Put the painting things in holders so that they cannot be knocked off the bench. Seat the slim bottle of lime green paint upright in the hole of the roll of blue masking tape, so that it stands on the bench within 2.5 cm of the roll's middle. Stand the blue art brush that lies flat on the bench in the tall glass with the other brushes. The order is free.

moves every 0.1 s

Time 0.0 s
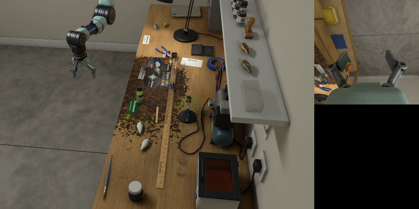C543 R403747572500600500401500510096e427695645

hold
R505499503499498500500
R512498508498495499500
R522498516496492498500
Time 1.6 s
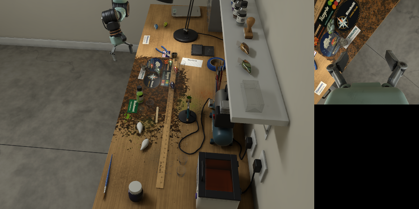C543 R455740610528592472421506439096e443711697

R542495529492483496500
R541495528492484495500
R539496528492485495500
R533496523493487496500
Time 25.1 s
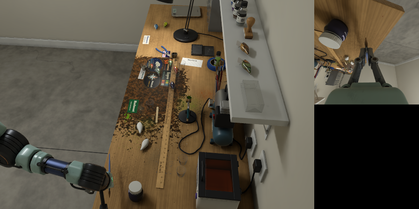C543 R456748411506590544403516481006e380693409

R514482514492486489500
R515482514493486489500
R515482513493486489500
R515481514492486489500
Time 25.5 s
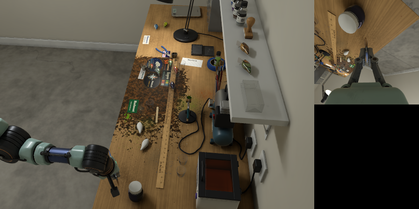C543 R462740416513593535413528460006e380694413

R515482514492486489500
R515482514493486489500
R515482513493486490500
R514481515492486489500
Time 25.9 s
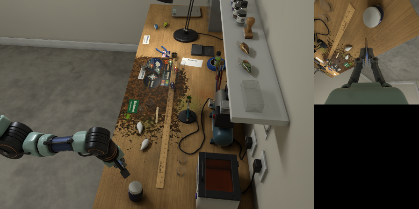C543 R468732422521594529428535440006e382694417

R514481516492486489500
R513481518493486489500
R513482518493486489500
R512482520492486489500
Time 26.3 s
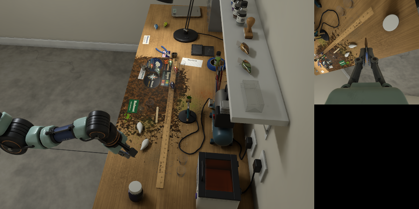C543 R473724430531592524449537423006e382693422

R511482521492486489500
R510481522493486489500
R510481524493486489500
R509481526493486489500
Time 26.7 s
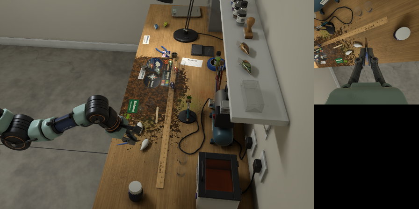C543 R477716440541589521471534411006e383693426

R508482527493486489500
R508482527493485489500
R507482529494484490500
R506482530495484491500
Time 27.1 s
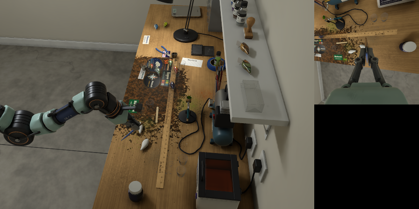C543 R480709451549584523497528404006e383693431

R505482532495484491500
R504482533495484491500
R504482535495483491500
R503482535495484491500
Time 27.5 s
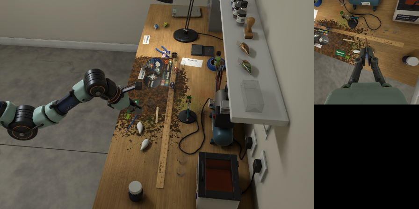C543 R482701466554579529523519405006e384692436

R502482537495484490500
R502482537495484490500
R501483538495484491500
R500484536495485492500
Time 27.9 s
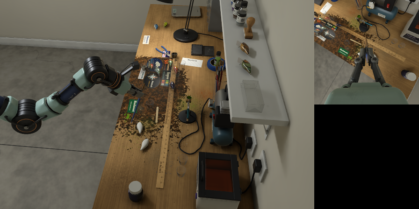C543 R482694481557574536546508411006e385690442

R500487529496488494500
R500491521498492495500
R500496510499496498500
hold
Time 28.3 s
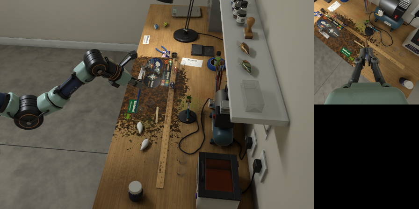C543 R482691489557572539555502416006e386688445

R500500500
hold
R500500500
hold
B498502500
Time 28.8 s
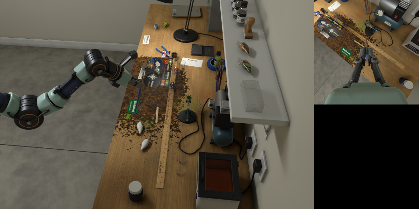C543 R482691489557572539555502416006e386688445

B494507500
B487515500
B480523500
B473531500
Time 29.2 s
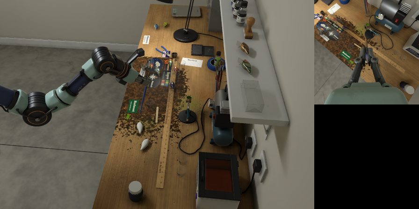C543 R490691494557572539555502416006e392688450

B467537500
B463543500
B459547500
B456551500
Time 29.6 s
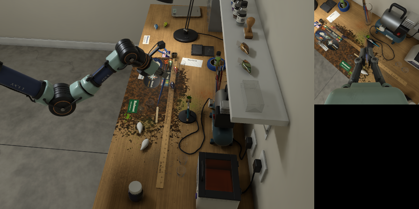C543 R510691507557572539555502416006e412688462

B454552500
B454554500
B455552500
B457550500
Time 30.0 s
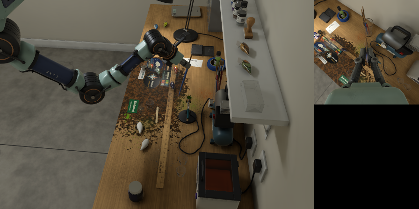C543 R532691522557572539555502416006e436688479

B459547500
B463543500
B468537500
B473531500
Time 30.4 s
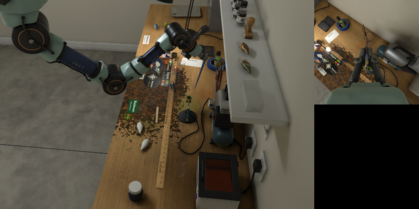C543 R551691535557572539555502416006e456688492

B479524500
B487515500
B495506500
hold
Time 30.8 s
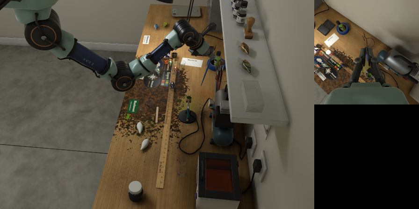C543 R559691540557573539555502416006e464688497

hold
R503498499502499498500 B500500500
R506495497503498495500
R511491495506497492500
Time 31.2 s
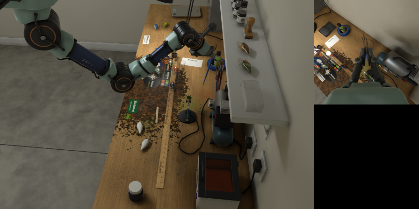C543 R561689540559569542557502418006e464688496

R514488494508496489500
R517487492510496487500
R517488493510496486500
R517490496509496487500
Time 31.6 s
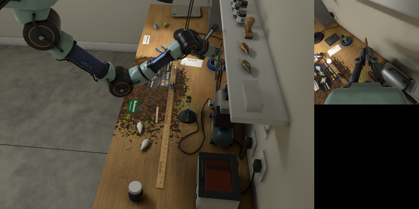C543 R567685537566553553561503421006e463690491

R517494500507497490500
R516505507505498494500
R515516510502499497500
R512527508501500500500
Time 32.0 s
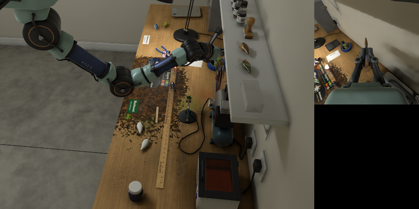C543 R575688540569542559564503424006e464689490

R510534503501500503500
R508539501500500506500
R508540500500500506500
R506539501500500504500
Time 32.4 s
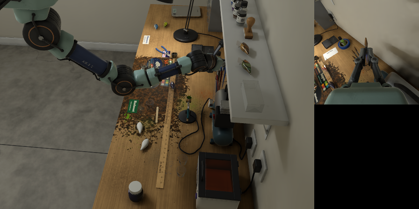C543 R579704540565546560564508424006e466688491

R503537502
R501535503
R500533503
R500524502
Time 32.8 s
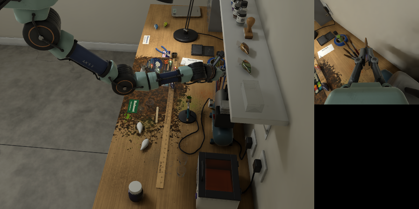C543 R579718542565547560564508424006e466687491

R499517502
R499511501
R499509501
R500505501
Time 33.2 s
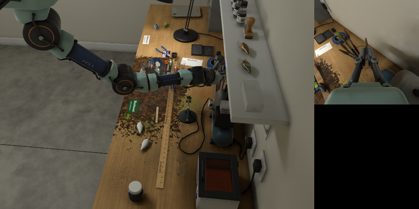C543 R579722542565547560564508424006e467687491

hold
hold
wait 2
R500500500500500500514
hold
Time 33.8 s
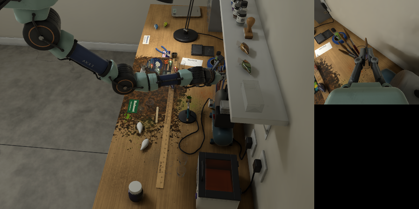C543 R579722542565547560564508424006e467687491

hold
hold
R499499499
R493497494
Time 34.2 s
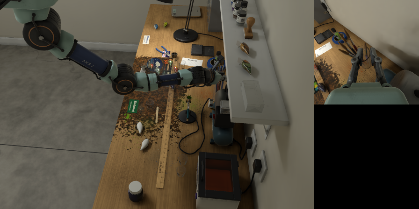C543 R579722542565547560564508424020e467687491

R486494489
R478488486
R472481485
R465477487
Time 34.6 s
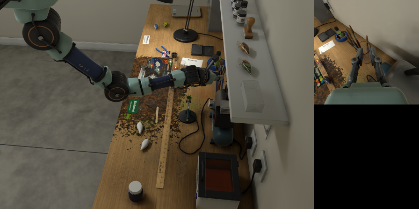C543 R570717537565547559564508424020e457695488

R460473489500500500540
R456473492500499500540
R455475495500499500540
R457480497500499500540
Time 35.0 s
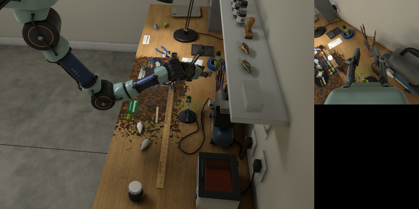C543 R555708533565547559564508424036e443703485

R462484499501500500540
R474489500501500500539
R485493501
R493497500500499500500
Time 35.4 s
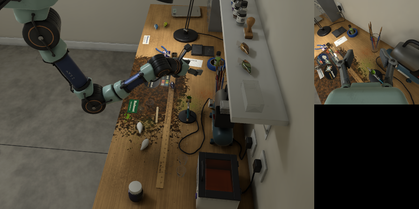C543 R541701532565547559564508423077e435707484

hold
R500500500
hold
hold
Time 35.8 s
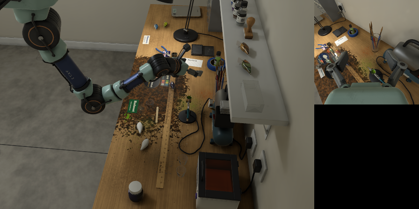C543 R540701532565547560564508424096e435707484

hold
hold
hold
hold
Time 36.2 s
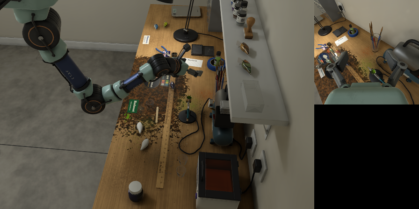C543 R540701532565547560564508424096e435707484

hold
hold
hold
hold
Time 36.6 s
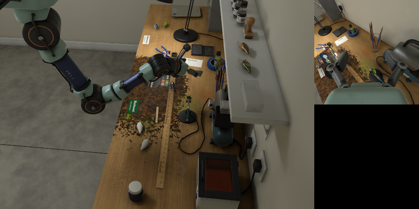C543 R540701532565547560564508424096e435707484

done
